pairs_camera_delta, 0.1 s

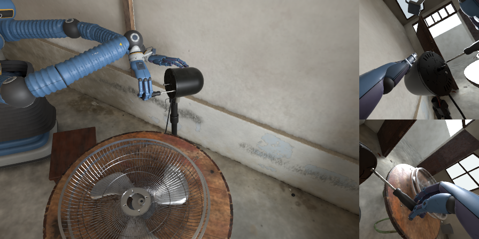R -161 -112 1128, -10 81 58, 45 56 -70, 20, tips 13 28 144, 25 63 143, 6 63 144, -10 43 133. L -58 -212 1303, 46 88 14, -77 32 56, 19, tips 62 -120 84, 32 -152 120, -15 -155 126, -22 -144 125. Camera 1616, 5 -68 -73

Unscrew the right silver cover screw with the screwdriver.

R: position x=+2 y=+1 z=+5 rotation rx=-14.0 ry=+3.3 rz=-6.1 grip=-15 thumb thumb_x=+4 thumb_y=+26 thumb_z=-3 index index_x=-4 index_y=-21 index_z=-8 middle middle_x=-1 middle_y=-13 middle_z=-6 ring ring_x=+0 ring_y=-5 ring_z=-3 | L: position x=-8 y=+17 z=+8 rotation rx=+0.9 ry=-3.0 rz=+3.9 grip=-15 thumb thumb_x=+0 thumb_y=-1 thumb_z=+0 index index_x=-1 index_y=+23 index_z=+15 middle middle_x=-6 middle_y=+16 middle_z=+9 ring ring_x=+7 ring_y=+14 ring_z=+8
